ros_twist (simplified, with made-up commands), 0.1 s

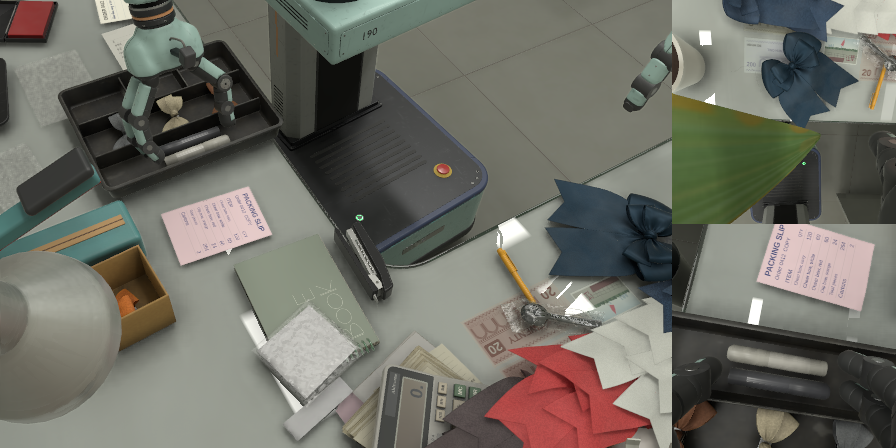R 188 -537 48, 34 -4 -94, 1 -100 4, 110, tips 0 -70 177, 15 60 178, -15 65 177. L 635 -38 264, 0 0 -100, 0 -100 0, 152, tips 0 92 177, 15 -91 178, -15 -91 178. Camera 907 -821 838, -45 38 -81, 59 81 5

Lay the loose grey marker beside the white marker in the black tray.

right_twist: {linear: {x: 0.004, y: -0.002, z: 0.143}, angular: {x: 0.00, y: 0.00, z: 0.00}}
right_gripper: {position: 0.120}
right_thumb: {thumb_x: 0.000, thumb_y: 0.012, thumb_z: 0.001}
right_index: {index_x: 0.000, index_y: 0.000, index_z: 0.000}
right_middle: {middle_x: 0.000, middle_y: 0.000, middle_z: 0.000}
left_twist: {linear: {x: 0.000, y: 0.000, z: 0.000}, angular: {x: 0.00, y: 0.00, z: 0.00}}
left_gripper: {position: 0.152}
left_thumb: {thumb_x: 0.000, thumb_y: 0.000, thumb_z: 0.000}
left_index: {index_x: 0.000, index_y: 0.000, index_z: 0.000}
left_middle: {middle_x: 0.000, middle_y: 0.000, middle_z: 0.000}
